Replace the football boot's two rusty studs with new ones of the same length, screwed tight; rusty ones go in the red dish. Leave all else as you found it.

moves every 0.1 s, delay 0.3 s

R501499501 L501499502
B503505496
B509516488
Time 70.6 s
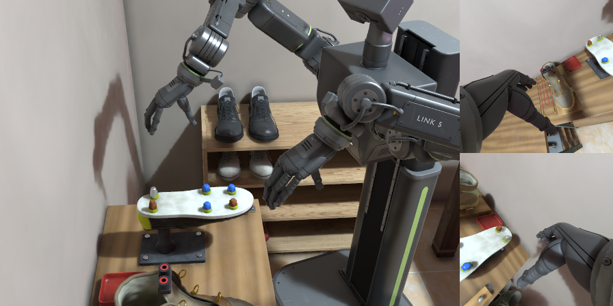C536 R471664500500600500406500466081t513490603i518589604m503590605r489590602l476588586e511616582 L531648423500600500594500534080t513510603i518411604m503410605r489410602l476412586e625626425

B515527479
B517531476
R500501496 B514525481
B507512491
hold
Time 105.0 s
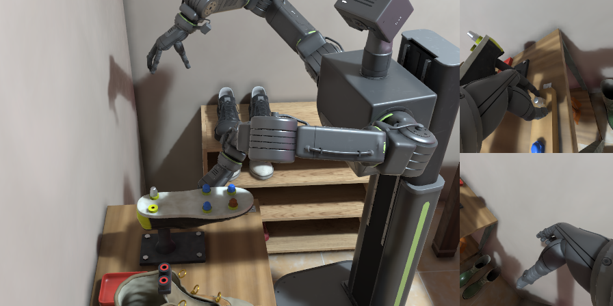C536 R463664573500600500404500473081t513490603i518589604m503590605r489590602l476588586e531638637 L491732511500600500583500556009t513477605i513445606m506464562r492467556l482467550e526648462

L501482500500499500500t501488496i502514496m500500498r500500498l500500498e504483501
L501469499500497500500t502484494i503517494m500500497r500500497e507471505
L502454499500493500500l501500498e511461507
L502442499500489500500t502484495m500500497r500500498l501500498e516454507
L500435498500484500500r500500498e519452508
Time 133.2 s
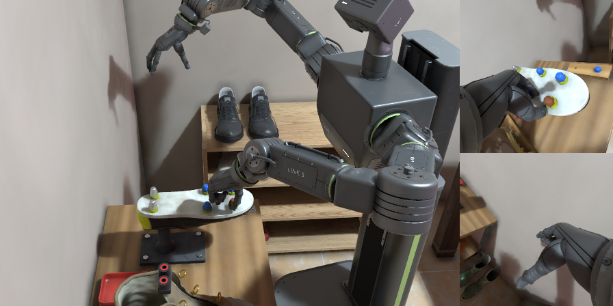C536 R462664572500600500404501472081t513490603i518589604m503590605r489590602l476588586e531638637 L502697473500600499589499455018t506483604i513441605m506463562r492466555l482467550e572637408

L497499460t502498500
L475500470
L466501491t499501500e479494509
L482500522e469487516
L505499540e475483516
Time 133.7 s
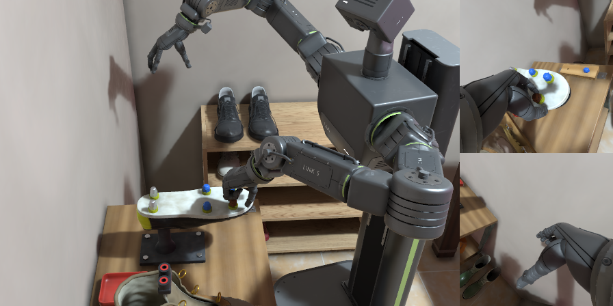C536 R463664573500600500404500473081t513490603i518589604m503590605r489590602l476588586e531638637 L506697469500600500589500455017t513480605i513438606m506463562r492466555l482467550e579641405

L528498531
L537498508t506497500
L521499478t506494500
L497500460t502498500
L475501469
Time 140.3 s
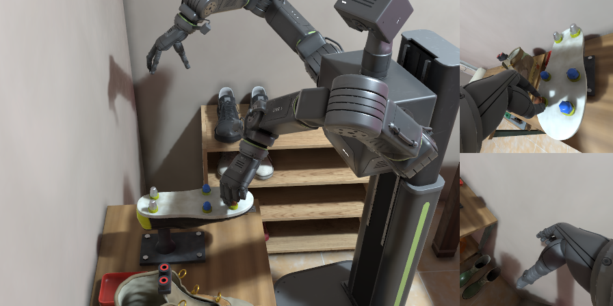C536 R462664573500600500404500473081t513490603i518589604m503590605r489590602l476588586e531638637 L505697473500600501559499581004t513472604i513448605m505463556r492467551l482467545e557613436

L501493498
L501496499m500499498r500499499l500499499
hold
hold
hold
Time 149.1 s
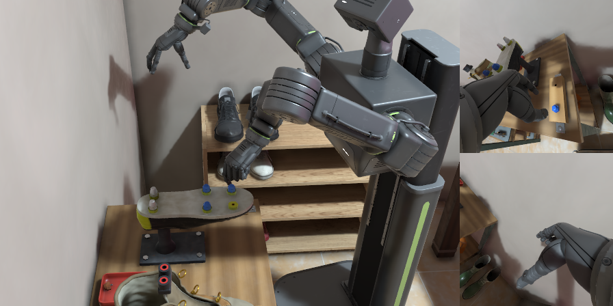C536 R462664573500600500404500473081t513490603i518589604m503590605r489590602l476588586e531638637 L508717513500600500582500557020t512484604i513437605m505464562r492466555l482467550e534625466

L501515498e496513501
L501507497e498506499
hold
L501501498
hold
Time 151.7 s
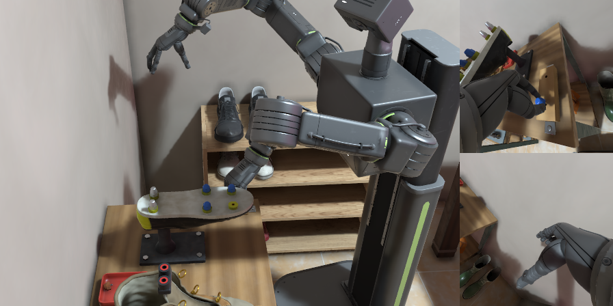C536 R463664573500600500404500473081t513490603i518589604m503590605r489590602l476588586e531638637 L508726512500600500582500557005t513473604i513449604m505464559r492466553l482467548e529635465

L501430489500485500500e544440505
L501435478500484500500t501488496m500500498r500500498l500500498e550444501
L499447461500483500500e552451495
L498461446500483500500m500499498r500499498e549460491
L497474435500483500500e540474480
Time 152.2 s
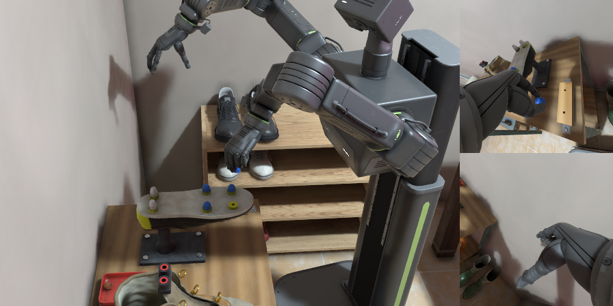C536 R463664573500600500404500473081t513490603i518589604m503590605r489590602l476588586e531638637 L508701511500600500572500569004t513473604i513448605m505463555r492466550l482466545e541615466

L497483431500484500500e529487470
L497495432500487500500e519498465
L498505437499489500500r499499499l500499499
L499517455499493500500
L500525474
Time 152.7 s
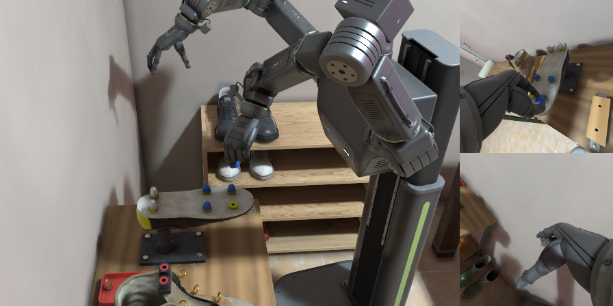C536 R463664573500600500404500473081t513490603i518589604m503590605r489590602l476588586e531638637 L507685490500600500554500584005t513473604i513448605m505462553r492465548l482466543e559600460

L501522488
L501515495
L502507497
L502503497
hold
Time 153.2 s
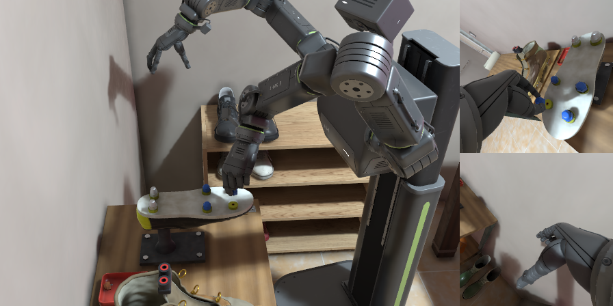C536 R463664573500600500404500473081t513490603i518589604m503590605r489590602l476588586e531638637 L505690473500600500545500589005t513473604i513448605m505462553r491464547l482465543e560602451

hold
hold
hold
L500503499
L500507498
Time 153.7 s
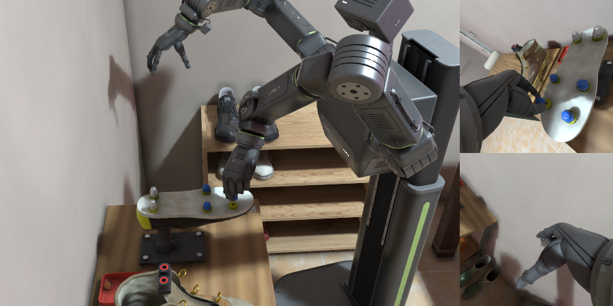C536 R463664573500600500404500473081t513490603i518589604m503590605r489590602l476588586e531638637 L506692473500600500545500589005t513473604i513448605m505462553r491464547l482465543e559603451

L500508497
L500508498
L501506499
L501505499
hold
L501502499
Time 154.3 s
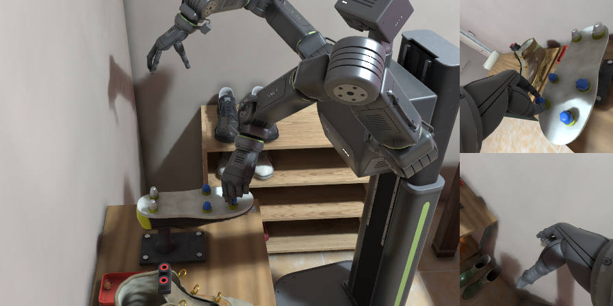C536 R463664573500600500404500473081t513490603i518589604m503590605r489590602l476588586e531638637 L505695472500600500545500589005t513473604i513448605m505462553r491464547l482465543e558604451

L501501499
hold
hold
L501501499500522500500e507504480
L501501499500544500500e515516451
L502501499500561500500e521536421
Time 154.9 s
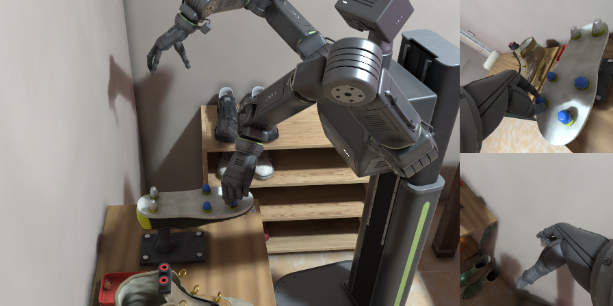C536 R463664573500600500404500473081t513490603i518589604m503590605r489590602l476588586e531638637 L505696472500600500545500589005t513473604i513449605m505462553r491464547l482465543e557605451

L502501499501566500500e526558406
L501501499501568501500e531572409
L501501498500568501500
L501500498500568502500e536558446
L501500498500565502500
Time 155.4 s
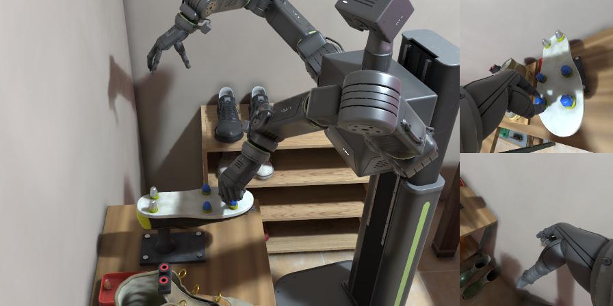C536 R463664573500600500404500472081t513490603i518589604m503590605r489590602l476588586e531638637 L505696472501600500586499551005t512473604i513449605m505462553r491464547l482465543e563614430

L500500498501547502500
L500500498501526502500
hold
hold
hold
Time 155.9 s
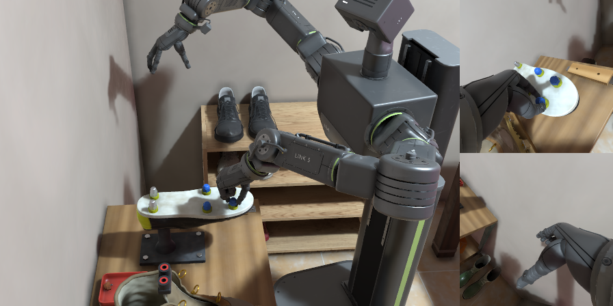C536 R463664573500600500404500473081t513490603i518589604m503590605r489590602l476588586e531638637 L505696472501600499591499459005t514473604i513449605m505462553r491464547l482465543e576635408

L500500499
Lt499486495r500499500
L501500500t499493498i501506498
L502500501500501500500t499500500i500500501r500501500
Lt500501500i500499500r500501500
L502500501500500500500t500502500i500499500
Lt500502500i500498499
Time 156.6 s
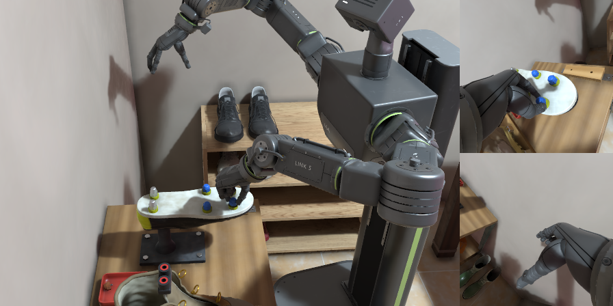C536 R463664573500600500404500473081t513490603i518589604m503590605r489590602l476588586e531638637 L505696472500600500589500455006t514474604i513448605m505462553r491464547l482465543e576636408

Lt500503500i500497500
L499500495t500503500i500496500
L494500485t500503500m500501503r500500501l500501502
L496500479t499502500i500497500m500500505r500501505l500501503
L505500480t499502500m500500506l500501505
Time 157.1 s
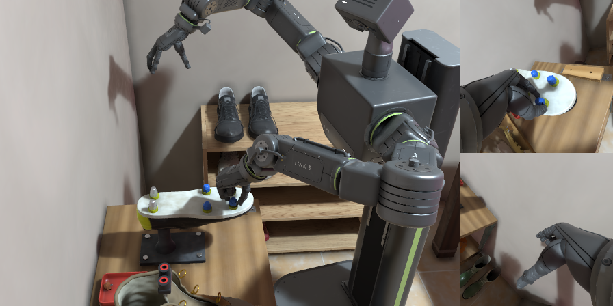C536 R463664573500600500404500473081t513490603i518589604m503590605r489590602l476588586e531638637 L505696472500600500589500455012t514478604i513444605m505462553r491465547l482465543e576636407

L517499497m500500505
L526499523t499501500m500500504r500500502
L517499538m500500502r500500502l500500501
L495500540i501502500m500500502l500500501
L477500519i502508500r500500502e470489515
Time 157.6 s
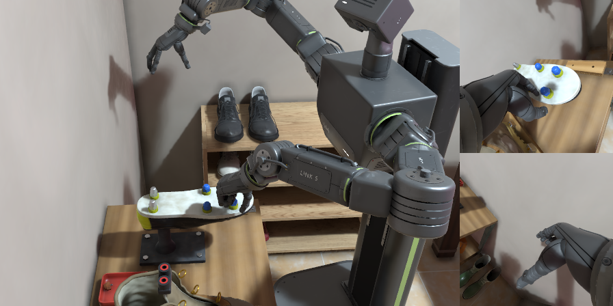C536 R463664572500600500404500473081t513490603i518589604m503590605r489590602l476588586e531638637 L508696468500600500589500455016t513480604i512439605m505463560r491466552l482467548e580638405

L468500486i500502500l501500501e487500505
L481500465e510509492
L506500461r500500501e529514484
L525500479t492496500l500500501e530511486
L533500513t495496500e513500496
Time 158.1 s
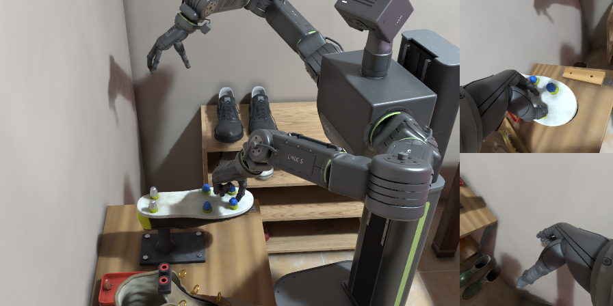C536 R463664573500600500404500473081t513490603i518589604m503590605r489590602l476588586e531638637 L502696473501600500589499455020t522485605i513441605m505463562r492466555l482467549e573636409

L521499535t499499500e488489508
L497500540e467485518
L478500519i501507500e470491515
L469500486e487503504
L481500464e510510492
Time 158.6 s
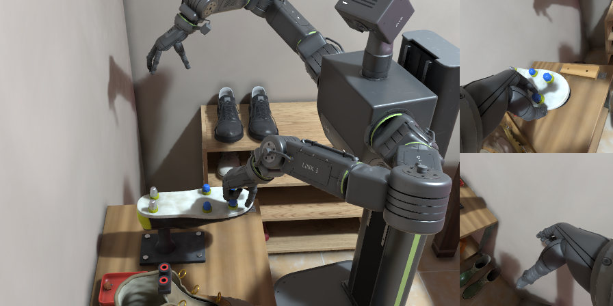C536 R463664572500600500404500473081t513490603i518589604m503590605r489590602l476588586e531638637 L509696475500600499589500455017t513480605i512439605m506463562r492466555l482467550e576635408

L507500461
L525500480t492496500
L533500514t495496499
L521499535t498499500
L497500539
